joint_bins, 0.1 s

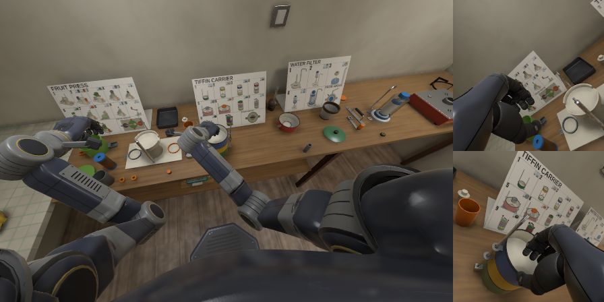R joints -40 29 4 80 -43 -84 56, 545 -17 177, 16 -10 -98, 89 -42 19, 28, tips 15 25 124, 21 68 125, 4 68 125, -12 69 122, -27 71 109. L joints 4 29 29 117 12 -92 -33, 502 352 331, 33 10 -94, -94 1 -33, 27, tips 15 -25 124, 21 -68 125, 4 -68 126, -12 -68 122, -27 -71 109. Torso joints 676. Base. Camera 102 -13 744, 52 -11 -84, -21 -98 0

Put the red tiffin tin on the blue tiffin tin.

131 121 129 147 130 123 116 77 128 128 128 128 128 128 128 128 128 128 128 128 128 128 128 128 128 128 128 128 128 128 73 128 128 128 128 128 128 128 128 128 128 128 128 128 128 128 128 128 128 128
